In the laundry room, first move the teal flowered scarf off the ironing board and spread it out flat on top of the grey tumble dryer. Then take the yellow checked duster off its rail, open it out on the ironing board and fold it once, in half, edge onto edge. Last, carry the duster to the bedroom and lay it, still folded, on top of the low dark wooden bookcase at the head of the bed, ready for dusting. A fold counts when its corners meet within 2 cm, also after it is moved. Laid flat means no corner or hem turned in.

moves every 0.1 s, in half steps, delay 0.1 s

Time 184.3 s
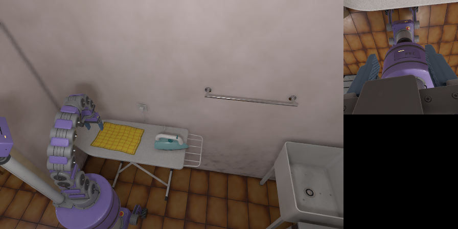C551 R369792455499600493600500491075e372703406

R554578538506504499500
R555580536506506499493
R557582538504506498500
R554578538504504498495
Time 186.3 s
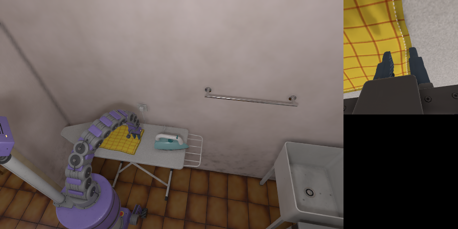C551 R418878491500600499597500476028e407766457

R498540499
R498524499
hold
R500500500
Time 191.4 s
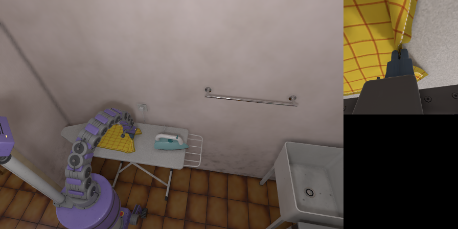C551 R405877494502600500597498475002e396764461

R424468518497500488500
R421478518495500484500
R421484518494500481500
R420490520494502481500
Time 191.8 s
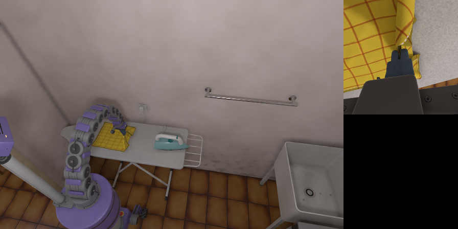C551 R390870498512599497596488476002e376758465

R420494520496500482500
R421498518494500481500
R422500517496500479500
R424504518496500479500
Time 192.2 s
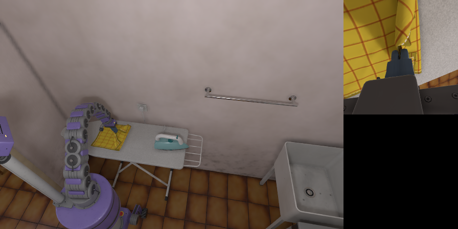C551 R372869502527596493593472476002e353761470

R427510518494500478500
R426516515494500478500
R427522518496500482500
R430530517496500485500
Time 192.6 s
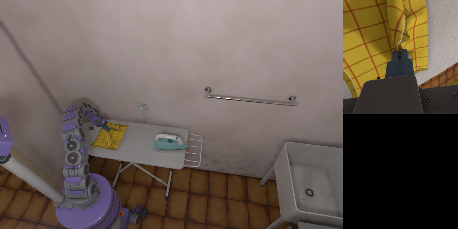C551 R356871507542590489587456478002e333770473

R436534515496500485500
R442538511498500486500
R451540508500500490500
R460538510499500494500
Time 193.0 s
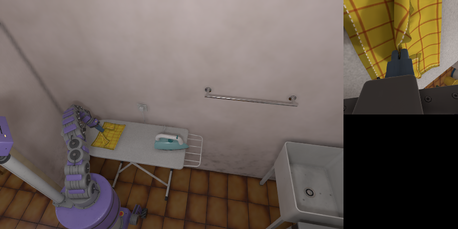C551 R339880511553584486581445479002e319790477

R474532505498500496500
R485520504
R493508502
R500500500
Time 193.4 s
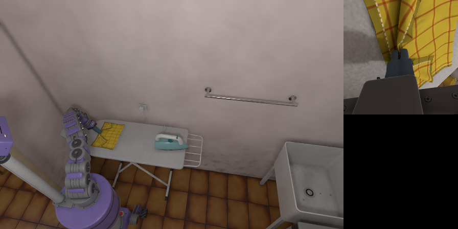C551 R334887512555582485579443480002e316798478

R502498497
hold
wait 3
R504496498
hold
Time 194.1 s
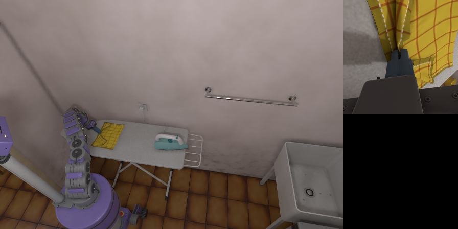C551 R334887512555582486580443480002e316799478

R502498497
hold
hold
R501496498500500500510
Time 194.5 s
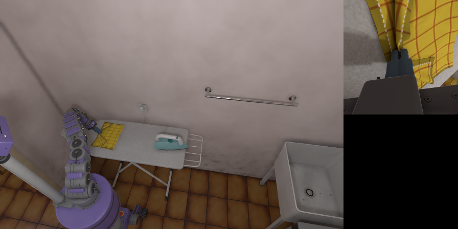C551 R334887512555582485580443480002e316799478

R501496498500500500508
hold
hold
R502496497500500500508
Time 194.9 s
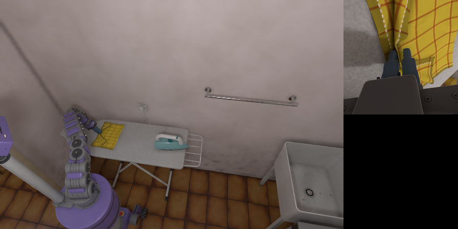C551 R334887512555582485579443480010e316799478

hold
hold
hold
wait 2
R501492498
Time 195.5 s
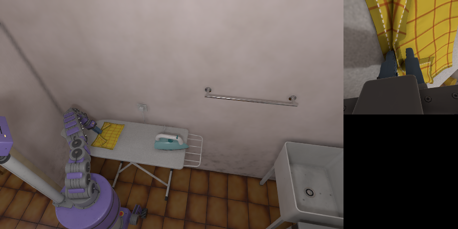C551 R334887512555582485579443480018e316799478

R501482498
R501464496
R501438496
R502420491500500503508
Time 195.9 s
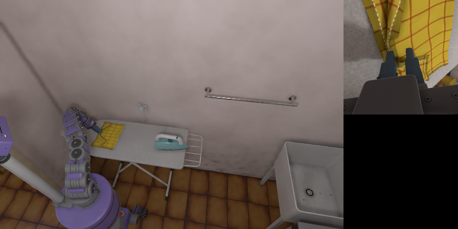C551 R334882512555582485579443480018e316795477

R502416477501498508500
R505414464501496516514
R506418455498494519500
R506424452499494522514
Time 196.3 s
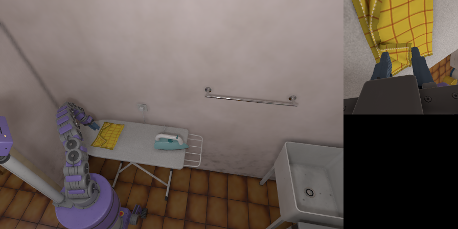C551 R335864507549586488584450481037e317775472

R506424449499494522500
R506418445499494522514
R508416443499492524500
R506416442499492524514
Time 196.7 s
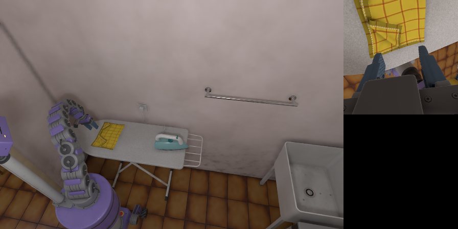C551 R336848496535593490592464485060e321752460

R506416445499494524500e540416440
R506414445498494523514e544420441
R509416442498494523500
R505416444499492524511
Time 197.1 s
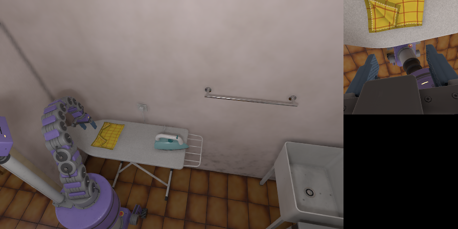C551 R337830484518598492598482490082e330732446

R507422448499494522500
R506432455498494519504
R506450469498496513500
R506468479497498508500
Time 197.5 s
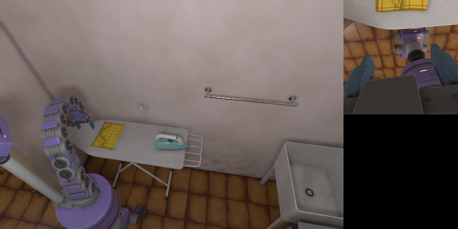C551 R338815474502600493600497495094e342717432

R503486490
R501494496499500502500
hold
hold
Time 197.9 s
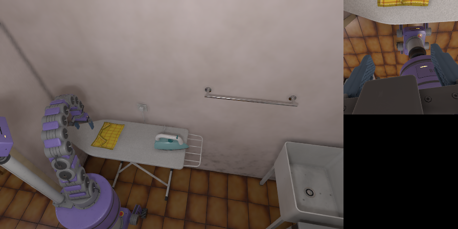C551 R338813473500600492600500496094e345715430

hold
hold
R508508503500500500496
R514524508502500501484
R521548518503502500500
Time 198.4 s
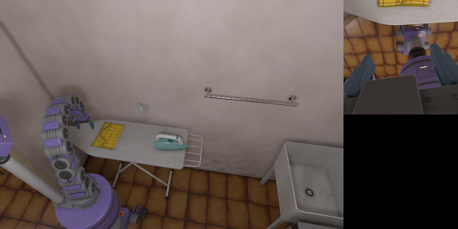C551 R339814473500600491600500496089e345715431

R529566524503502500479
R534580531503502500500
R538590533504502501480
R540592533506502499500
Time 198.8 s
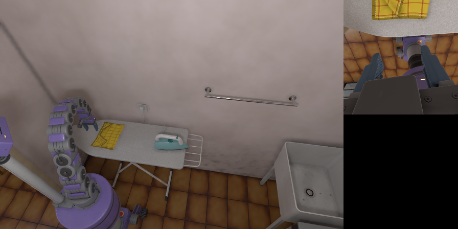C551 R345830480500600493600500494060e349723439

R539592534506504499480
R539592534
R539592534504502501480
R539592534506502499500
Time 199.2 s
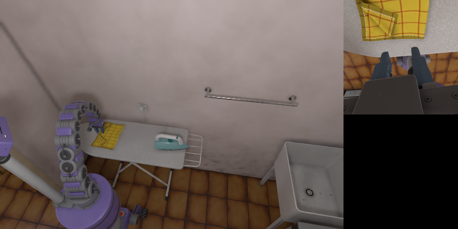C551 R353850488500600495600500492031e354738452

R538592533506504499482
R538594536506504499500
R536590535506502499488
R526580525506502499500
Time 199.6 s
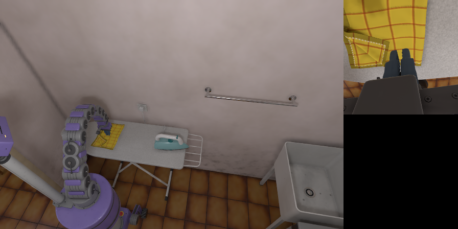C551 R361871496500600498599500489003e360754464

R514570515
R496560502
R478550489
R448530476
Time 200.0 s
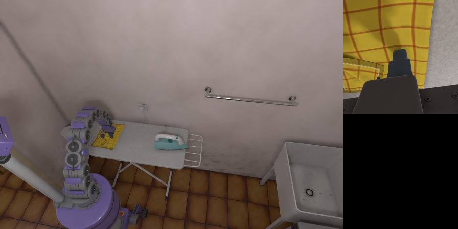C551 R362886499500600499599500489000e362768470

R422508467502500501500
R407496460
R401496458
R400498457
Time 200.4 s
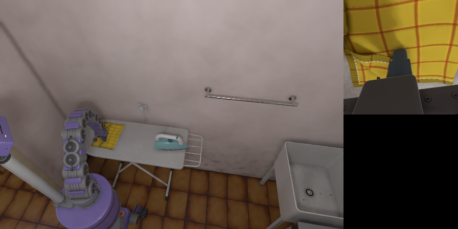C551 R345889492500600500599500489000e349770469

R400498457
R400496457
R407490460
R432464474
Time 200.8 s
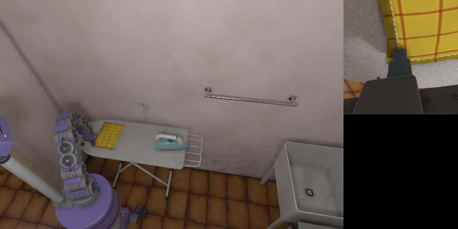C551 R323889483501600500599499489000e329769463

R465440494
R517450528
R560478557
R581496576
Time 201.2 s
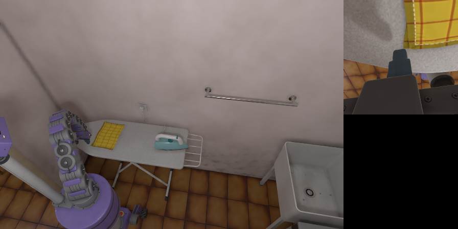C551 R320880485500600500599500489000e324762459

R582498574
R580496573
R578494576
R579498572
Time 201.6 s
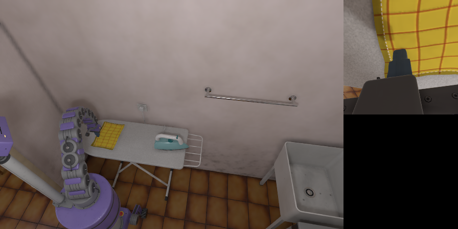C551 R337880502500600499599500488000e340765468

R578498573
R579496574
R577500570
R566506565
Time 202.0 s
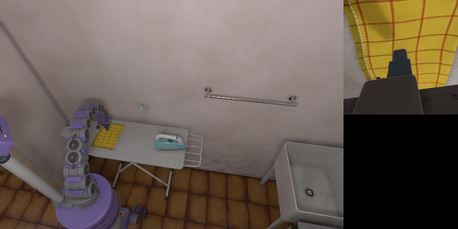C551 R353880518499600499599500488000e353771477

R551514556
R522532537
R492544521
R456534525
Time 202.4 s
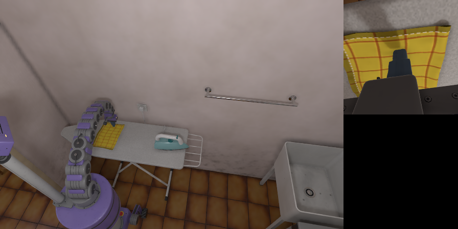C551 R362886529500600499599500489000e361781483

R430510537
R419498542
R417498540
R433498532
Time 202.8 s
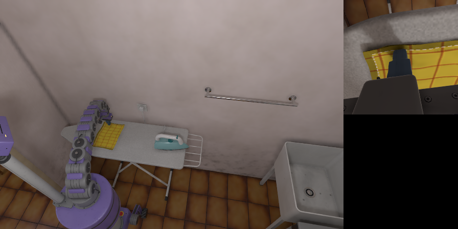C551 R347889537500600500599500489000e352791487

R455498524
R472494514
R472494514
R470494513
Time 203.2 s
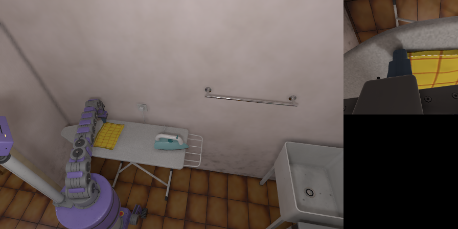C551 R337889542500600500599500489000e345800488

R470494513
R476482502e468536496
R481452488
R480428477500500500512
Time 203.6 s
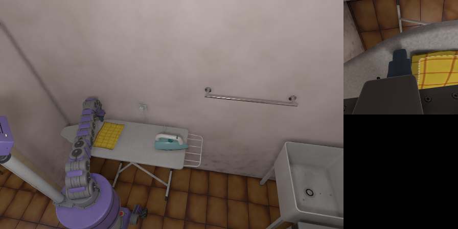C551 R331886545500600500599500489000e339808489

R493428470e473422482
R504440458e472428474
R504444448498498499516e480432467
R512436441498498499500e488430459
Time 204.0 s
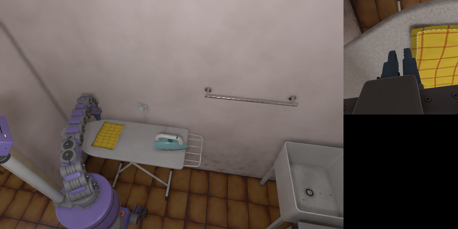C551 R329872537499600500599501489016e334786484

R514428428496498499515e494428448
R514428421e502432441
R516432425496498499500e517432448
R517436428496498499511e530432450
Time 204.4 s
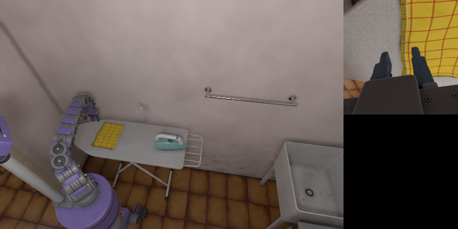C551 R331858522499600498600501491035e334769472

R519432432497498498500e536432452
R517432428496500499514
R518428423494500498500
R522424421494498498515
